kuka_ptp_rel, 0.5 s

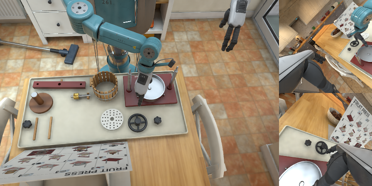R joints 88 -16 -91 49 63 -89 96, 520 97 110, -24 13 -96, 83 -49 -27, 71, tips 15 -16 122, 21 108 123, 5 33 96. L joints 78 82 -43 115 87 -85 22, 424 390 329, 0 0 -100, -98 17 0, 96, tips 15 12 123, 21 -106 124, 4 -106 125. Torso joints 378. Base. Camera 932 -12 860, -47 10 -88, 10 99 6

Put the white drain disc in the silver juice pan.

R: PTP_REL {A1 2.11, A2 0.66, A3 1.62, A4 1.43, A5 0.84, A6 -2.14, A7 -0.47}
R: GRIP(71.9)
R: SET_index({index_x 0.0, index_y 0.9, index_z -0.5})
R: SET_middle({middle_x 0.0, middle_y 0.0, middle_z -1.7})
L: PTP_REL {A1 0.01, A2 0.03, A3 0.01, A4 0.06, A5 0.02, A6 0.00, A7 0.03}
